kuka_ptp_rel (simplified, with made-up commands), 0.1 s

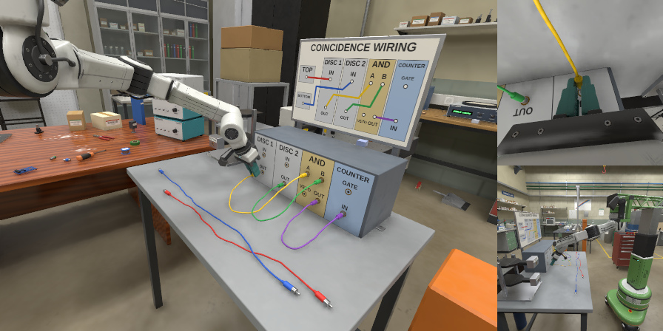R joints -33 85 112 79 -67 -42 -42, 955 -94 62, 49 -16 -85, 31 95 0, 11. Torso joints 505. Base. Camera 186 -531 457, 79 48 -39, 54 -84 5

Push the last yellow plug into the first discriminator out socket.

PTP_REL {A1 0.78, A2 0.15, A3 0.41, A4 -1.34, A5 -1.03, A6 0.71, A7 0.67}
GRIP(0.4)
